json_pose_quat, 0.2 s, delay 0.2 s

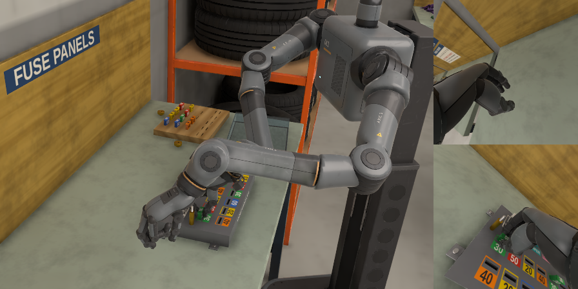R 537 193 58, 4 -1 -100, 93 -37 5, 6, tips 16 36 123, 25 59 124, 6 58 124, -14 43 56. L 667 437 169, -1 1 -100, -98 -17 1, 30, tips 17 -24 124, 26 -70 125, 6 -70 124, -13 -40 67. Base. Camera 739 1327 872, -18 -87 -46, -98 18 5
{"right": {"position": [0.537, 0.193, 0.058], "rotation": [0.018, 0.829, 0.559, 0.014], "gripper": 0.006, "thumb": [0.016, 0.036, 0.123], "index": [0.025, 0.059, 0.124], "middle": [0.006, 0.058, 0.124], "ring": [-0.014, 0.043, 0.056]}, "left": {"position": [0.667, 0.437, 0.169], "rotation": [0.002, -0.766, 0.643, 0.009], "gripper": 0.030, "thumb": [0.017, -0.024, 0.124], "index": [0.026, -0.070, 0.125], "middle": [0.006, -0.070, 0.124], "ring": [-0.013, -0.040, 0.067]}, "base": [0.000, 0.000, 0.000]}

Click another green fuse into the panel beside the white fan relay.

{"right": {"position": [0.538, 0.191, 0.063], "rotation": [0.018, 0.829, 0.558, 0.013], "gripper": 0.020, "thumb": [0.016, 0.027, 0.122], "index": [0.026, 0.067, 0.124], "middle": [0.006, 0.066, 0.124], "ring": [-0.014, 0.042, 0.060]}, "left": {"position": [0.667, 0.437, 0.168], "gripper": 0.031, "thumb": [0.017, -0.023, 0.124], "index": [0.025, -0.071, 0.125]}}
